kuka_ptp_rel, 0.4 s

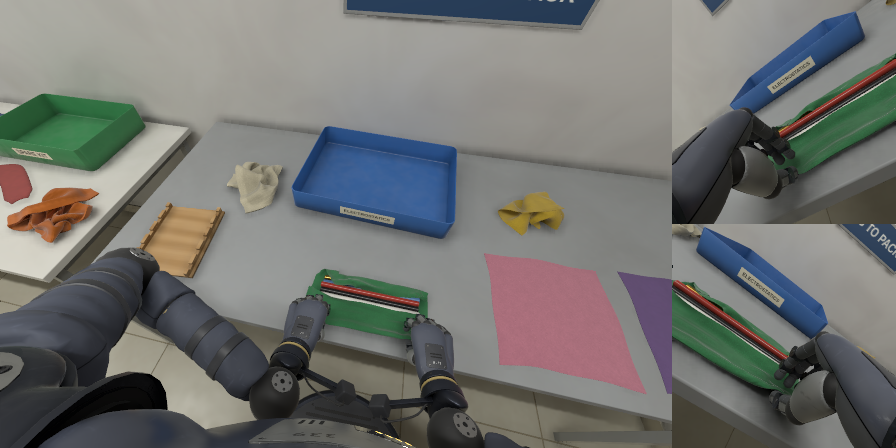R joints -6 44 -66 133 -47 -70 83, 317 -114 30, 39 8 -92, 92 2 39, 12, tips 15 33 124, 21 62 125, 4 59 125, -13 60 122, -29 63 110. L joints 46 33 -120 131 -31 -101 111, 324 78 31, 38 -7 -92, -92 3 -38, 8, tips 15 -34 124, 21 -58 127, 4 -58 125, -13 -58 122, -28 -61 110. Torso joints 787. Base. Head 10 52. Camera 123 13 642, 61 11 -79, 17 -98 0

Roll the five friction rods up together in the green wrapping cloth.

R: PTP_REL {A1 1.94, A2 -0.25, A3 1.61, A4 3.29, A5 9.14, A6 -3.26, A7 -5.20}
R: GRIP(27.9)
R: SET_thumb({thumb_x 0.0, thumb_y -3.8, thumb_z -0.1})
R: SET_index({index_x 0.0, index_y 4.6, index_z 0.1})
R: SET_middle({middle_x 0.0, middle_y 7.1, middle_z 0.2})
R: SET_ring({ring_x -0.1, ring_y 7.6, ring_z -0.1})
R: SET_little({little_x 0.8, little_y 6.0, little_z 0.1})
L: PTP_REL {A1 1.23, A2 1.39, A3 3.29, A4 3.15, A5 6.96, A6 1.39, A7 -2.03}
L: GRIP(26.3)
L: SET_thumb({thumb_x 0.0, thumb_y 6.3, thumb_z 0.1})
L: SET_index({index_x 0.1, index_y -5.6, index_z -0.2})
L: SET_middle({middle_x -0.1, middle_y -7.5, middle_z -0.1})
L: SET_ring({ring_x 0.0, ring_y -8.2, ring_z -0.1})
L: SET_little({little_x 0.3, little_y -8.2, little_z -0.3})
